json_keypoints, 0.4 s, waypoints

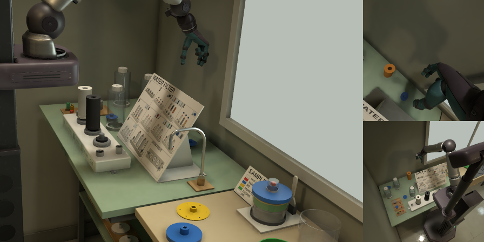R 632 70 337, -11 -2 -99, 98 17 -11, 72, tips 15 3 125, 24 90 126, 7 91 126, -10 40 66, -21 39 60. Base. Camera -232 -1456 744, 45 82 -35, 89 -45 8
{"arm": {"points": [645.4, 72.3, 455.8, 587.1, 62.5, 341.6, 677.7, 78.2, 331.5], "thumb": [14.7, 2.9, 124.5], "index": [24.2, 90.1, 125.8], "middle": [6.8, 90.7, 125.9], "ring": [-10.0, 40.2, 65.9], "little": [-21.1, 38.8, 60.0]}, "base": [0.0, 0.0, 0.000]}

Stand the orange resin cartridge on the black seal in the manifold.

{"arm": {"points": [664.0, 118.3, 399.3, 596.9, 133.2, 290.5, 685.7, 113.9, 272.6], "index": [24.2, 90.3, 125.8], "middle": [6.8, 90.9, 125.9], "ring": [-10.0, 40.3, 65.7], "little": [-20.9, 38.7, 60.0]}, "base": [0.1, -0.1, 0.000]}
